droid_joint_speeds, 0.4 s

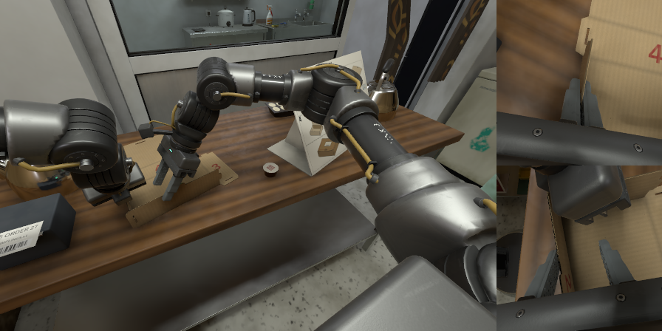R joints 98 26 -87 96 -61 20 -112, 541 -29 62, -4 58 -81, 99 16 6, 51. L joints 117 2 -118 101 -69 -11 16, 601 66 33, 54 9 -84, 16 -99 0, 1. Torso joints 673. Base. Head -29 40. Camera 123 -41 441, 67 -37 -65, -48 -88 0

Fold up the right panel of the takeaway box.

[0.11, 0.19, 0.12, 0.13, -0.09, 0.06, 0.28, 0.54, 0.00, 0.00, 0.00, -0.01, 0.00, 0.01, -0.01, 1.00, 0.000, 0.000, 0.000, 0.000, 0.00, 0.00]
